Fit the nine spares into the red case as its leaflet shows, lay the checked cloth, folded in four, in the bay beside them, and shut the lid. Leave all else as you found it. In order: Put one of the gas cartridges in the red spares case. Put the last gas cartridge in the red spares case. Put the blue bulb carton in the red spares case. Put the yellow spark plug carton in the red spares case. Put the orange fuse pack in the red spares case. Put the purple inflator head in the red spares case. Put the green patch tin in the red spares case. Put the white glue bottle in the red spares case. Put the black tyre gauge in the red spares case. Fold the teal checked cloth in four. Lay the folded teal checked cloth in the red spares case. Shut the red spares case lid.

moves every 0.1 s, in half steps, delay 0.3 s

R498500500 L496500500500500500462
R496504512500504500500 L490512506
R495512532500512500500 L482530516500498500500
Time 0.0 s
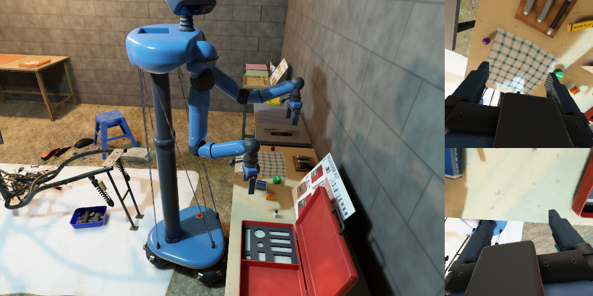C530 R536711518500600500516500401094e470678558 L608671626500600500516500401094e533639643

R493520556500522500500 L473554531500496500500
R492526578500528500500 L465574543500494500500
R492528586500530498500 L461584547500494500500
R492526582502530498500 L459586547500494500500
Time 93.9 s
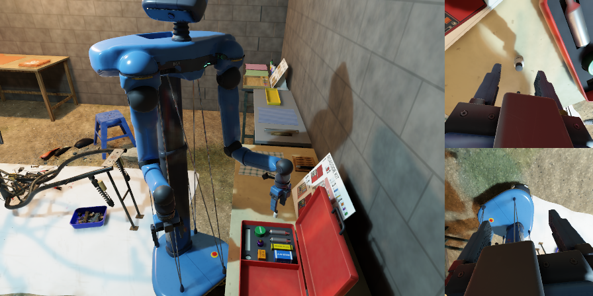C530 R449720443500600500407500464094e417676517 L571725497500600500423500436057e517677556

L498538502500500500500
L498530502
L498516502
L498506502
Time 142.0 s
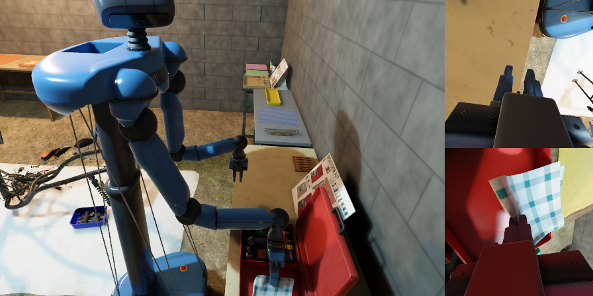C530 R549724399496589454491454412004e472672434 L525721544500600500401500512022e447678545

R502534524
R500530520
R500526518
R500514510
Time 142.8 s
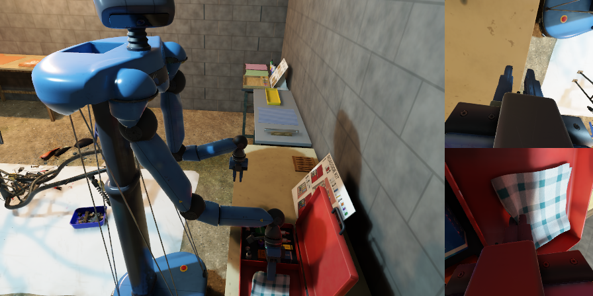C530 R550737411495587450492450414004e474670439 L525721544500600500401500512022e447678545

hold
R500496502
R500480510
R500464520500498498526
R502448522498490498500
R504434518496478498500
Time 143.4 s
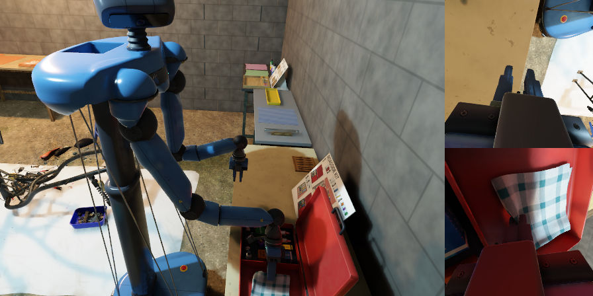C530 R550737411495587450492450414004e474670439 L525721544500600500401500512022e447678545

R508422510496460496500
R512416504494446496500
R522408502492440494500
R534404501492440494500
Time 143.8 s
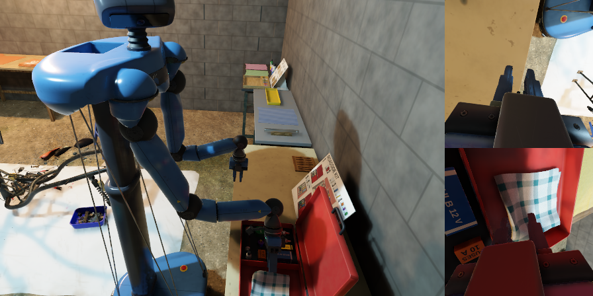C530 R551726415501586449499449414030e470672440 L525721544500600500401500512022e447678545

R546402503494444496500
R554404507494448496500
R558404509494450494500
R558406509494450494500
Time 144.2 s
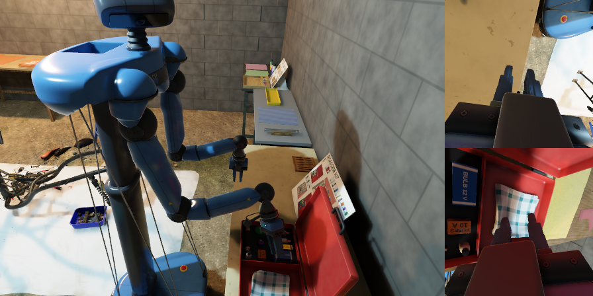C530 R555706416526583451532444423030e462675440 L525721544500600500401500512022e447678545

R558406507494452494500
R556404509494452494500
R554404511494452496500
R554406511494452496500
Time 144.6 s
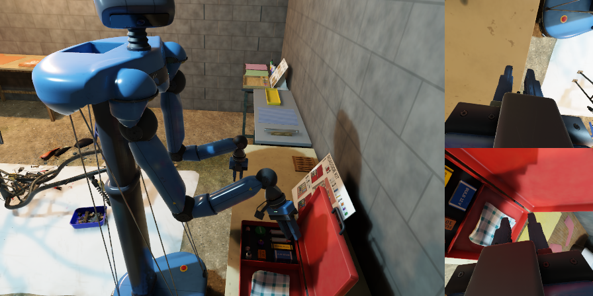C530 R568684418547580462557440444030e468673439 L525721544500600500401500512022e447678545

R558408511494450494500
R560420511496454494500
R564464505496466496500
R566512499498480498500
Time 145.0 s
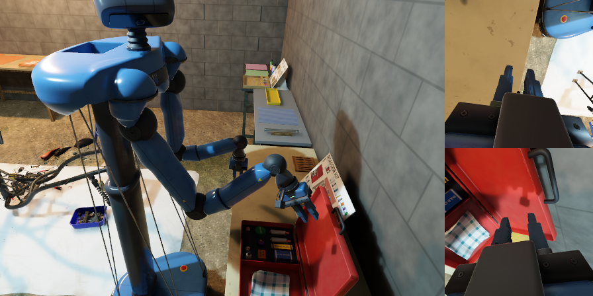C530 R580663420560577478571436471030e481667436 L525721544500600500401500512022e447678545

R552532499
R530528499500498498500
R512518500
hold
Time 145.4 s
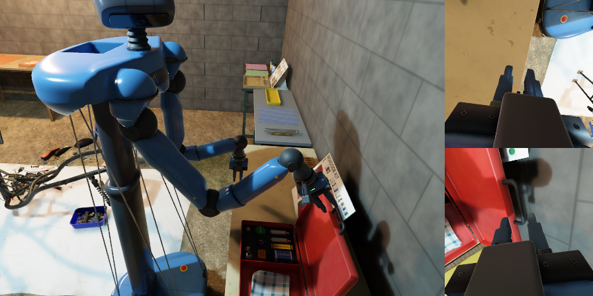C530 R594655421566575493574433492030e492660432 L525721544500600500401500512022e447678545

hold
hold
R508510500
R518520498
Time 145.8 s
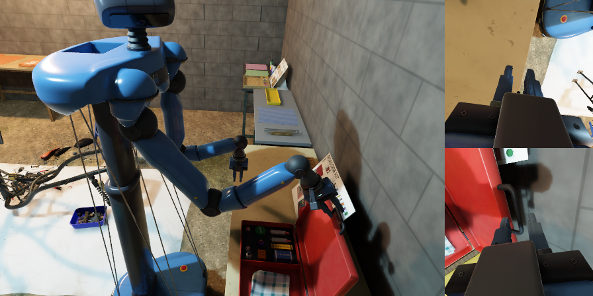C530 R598659421567574494574433493030e493659432 L525721544500600500401500512022e447678545

R524526498
R524528498500500502500
R520524498
R514516498
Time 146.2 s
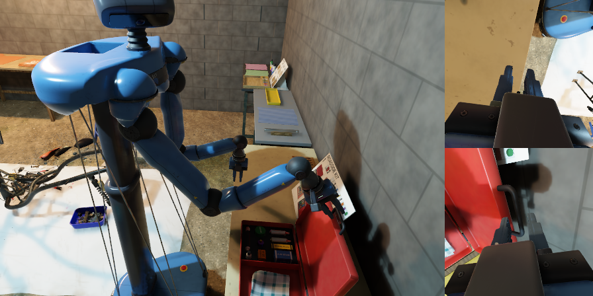C530 R600661421567574494574433493030e493659432 L525721544500600500401500512022e447678545

R506506498
R502500500
hold
R500500500500500500477
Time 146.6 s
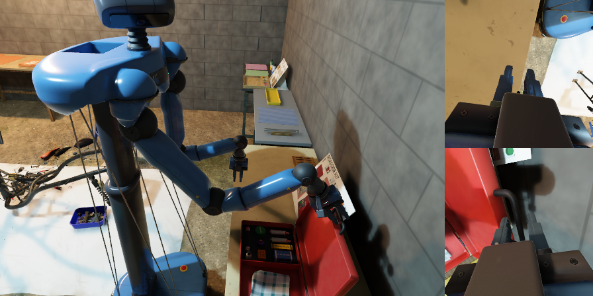C530 R605667420566575494574434493030e494658432 L525721544500600500401500512022e447678545

hold
hold
hold
hold
hold
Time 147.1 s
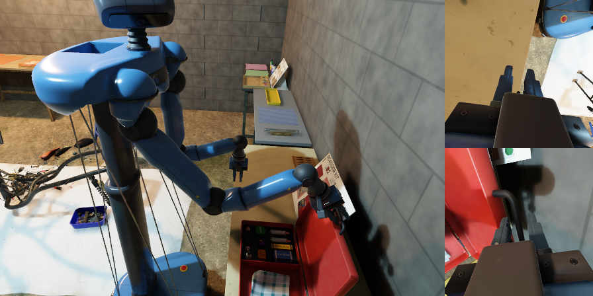C530 R605667420566575494574434493030e495658432 L525721544500600500401500512022e447678545

hold
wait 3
R488492502498500498500
R472488503
R450484505498498496500
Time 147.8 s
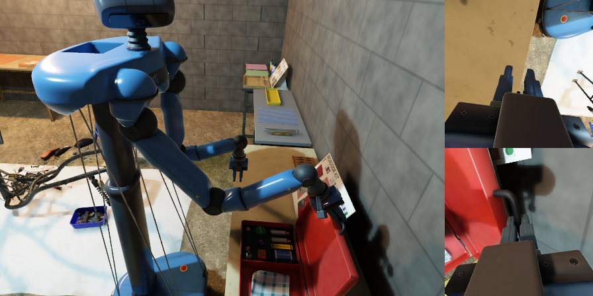C530 R605667420566575494574434492010e495658432 L525721544500600500401500512022e447678545

R430482507
R412484508498500498500
R400490510498500498500
R394498510498500498500
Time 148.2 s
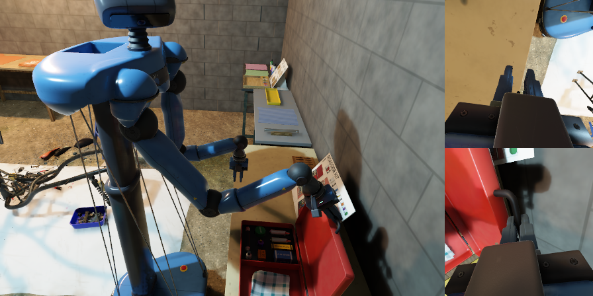C530 R599665421568573493573432492010e490661432 L525721544500600500401500512022e447678545

R392508510498498498500
R394518510498500498500
R396528510498500498500
R398538510498500498500
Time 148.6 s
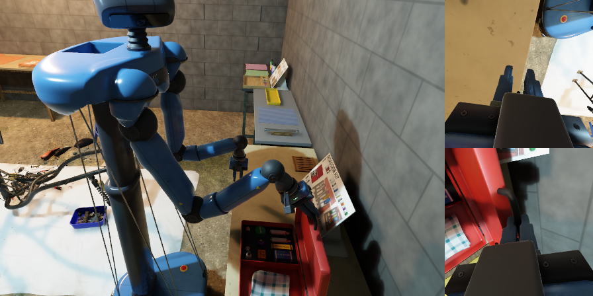C530 R579664423570571493571430492010e474670434 L525721544500600500401500512022e447678545

R402548510500500498500
R408558510500500498500
R412564510500500498500
R420572508500500496500
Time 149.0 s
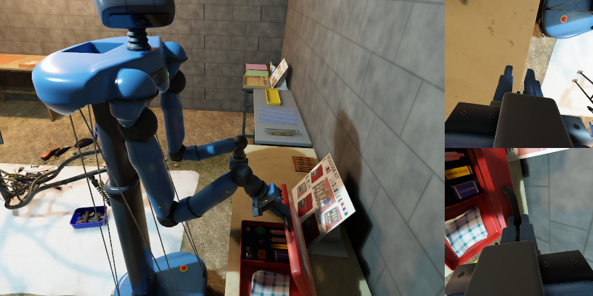C530 R556669425572569493568427493009e451677436 L525721544500600500401500512022e447678545

R426578508
R434584507500500498500
R442588505500500496500
R450592505500500496500
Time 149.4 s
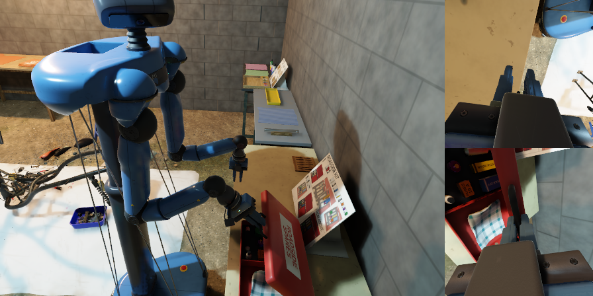C530 R536682427574566492566425494009e421677440 L525721544500600500401500512022e447678545

R458594505
R468588505502500498500
R478574502502500496500
R486560502
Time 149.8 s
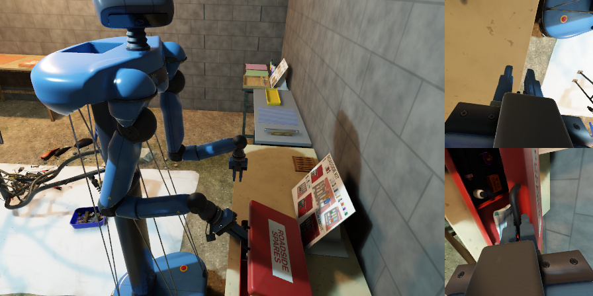C530 R523701428576564492564423494010e399670442 L524721544500600500401500512022e447678545

R490548502
R494536502502500500500
R496526502
R498516500
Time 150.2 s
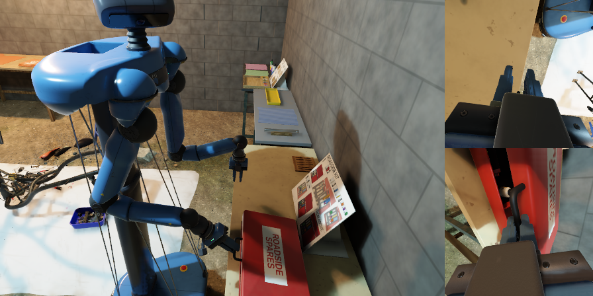C530 R517718429578562492562422495010e394667443 L525721544500600500401500512022e447678545

R498512500
R500510500
R500508500
R500506500
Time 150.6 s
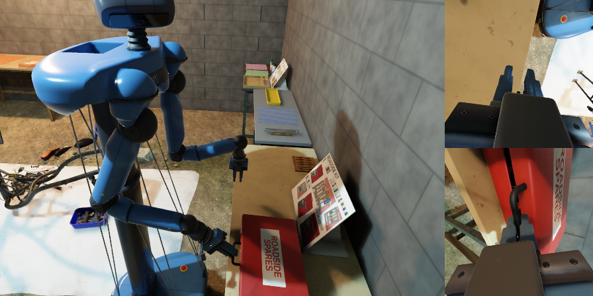C530 R516725429578562492561421495010e394667444 L525721544500600500401500512022e447678545

R500506500
hold
hold
hold
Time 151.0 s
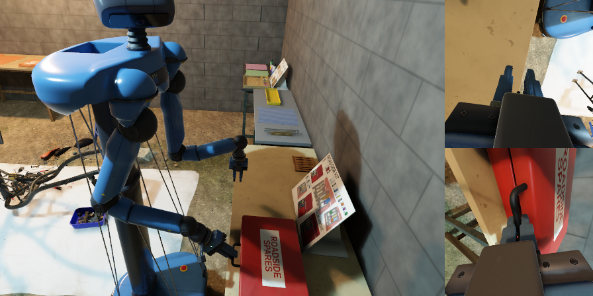C530 R516727429578562492562421495010e394668444 L525721544500600500401500512022e447678545

hold
R500502500502500500524
hold
hold
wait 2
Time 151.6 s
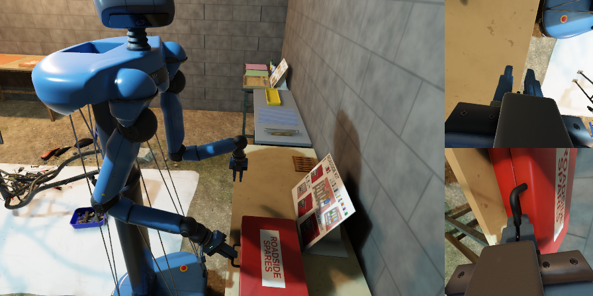C530 R516727429578562492561421495010e394668444 L525721544500600500401500512022e447678545

hold
R490490502
R476476504
R462464505
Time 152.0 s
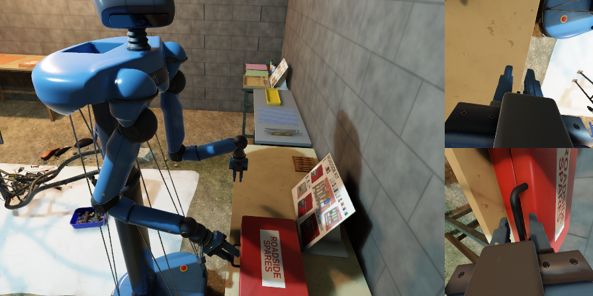C530 R516728429578562493562421494034e395668444 L525721544500600500401500512022e447678545

R452454505
R454456503
R466466503
R480480502
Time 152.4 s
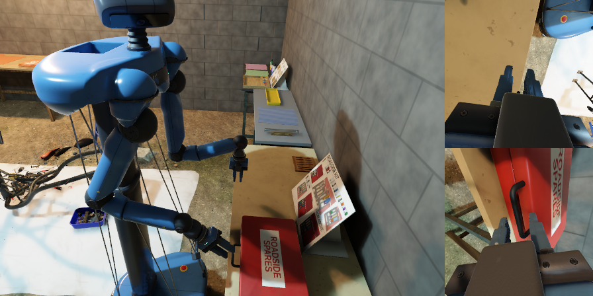C530 R510722430578562493562422494034e389665445 L525721544500600500401500512022e447678545

hold
R500498500
hold
hold
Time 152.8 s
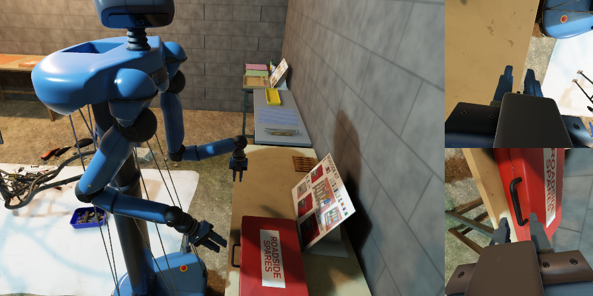C530 R503715430578562493562422494034e381659447 L525721544500600500401500512022e447678545

hold
hold
hold
hold
hold
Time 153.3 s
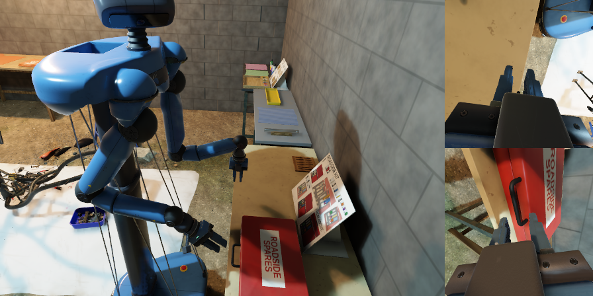C530 R503715430578562493562421494034e381659447 L525721544500600500401500512022e447678545

hold
hold
hold
hold
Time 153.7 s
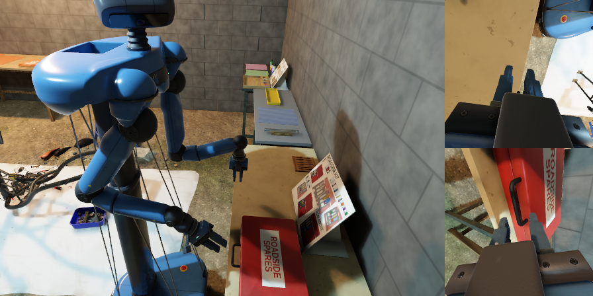C530 R503715430578562493562421494034e381659447 L525721544500600500401500512022e447678545

hold
hold
hold
hold
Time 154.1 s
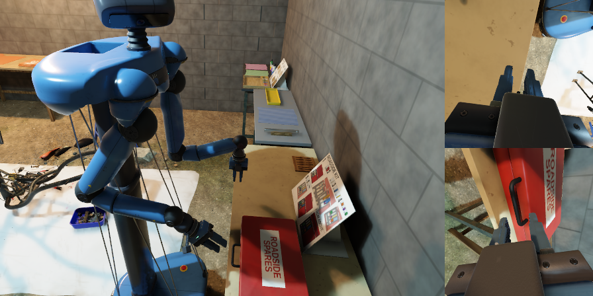C530 R503715430578562493562421494034e381659447 L525721544500600500401500512022e447678545

done
